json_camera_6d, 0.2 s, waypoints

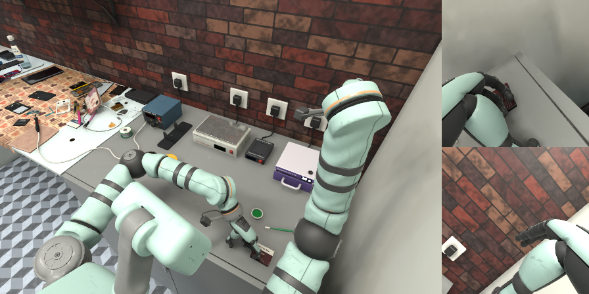R 268 -83 547, 26 33 91, 41 -89 20, 81, tips 13 -10 103, 18 89 104, 3 90 105. L 63 305 726, -8 87 48, -88 -29 37, 41, tips 13 -3 98, 13 -76 98, 5 -36 63. Camera 1488, -1 -73 -68
{"right": {"position": [0.268, -0.083, 0.547], "rotation": [-0.874, -0.320, 0.365, 0.411, -0.888, 0.205], "gripper": 0.081, "thumb": [0.013, -0.010, 0.103], "index": [0.018, 0.089, 0.104], "middle": [0.003, 0.090, 0.105]}, "left": {"position": [0.063, 0.305, 0.726], "rotation": [-0.460, 0.396, -0.795, -0.884, -0.288, 0.368], "gripper": 0.041, "thumb": [0.013, -0.003, 0.098], "index": [0.013, -0.076, 0.098], "middle": [0.005, -0.036, 0.063]}}

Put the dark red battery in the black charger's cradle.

{"right": {"position": [0.270, -0.083, 0.548], "rotation": [-0.874, -0.321, 0.364, 0.412, -0.888, 0.205], "gripper": 0.081, "thumb": [0.013, -0.010, 0.103], "index": [0.018, 0.089, 0.104], "middle": [0.003, 0.090, 0.105]}, "left": {"position": [0.064, 0.301, 0.722], "rotation": [-0.453, 0.395, -0.799, -0.884, -0.312, 0.348], "gripper": 0.040, "thumb": [0.013, -0.003, 0.097], "index": [0.012, -0.075, 0.100], "middle": [0.006, -0.036, 0.062]}}
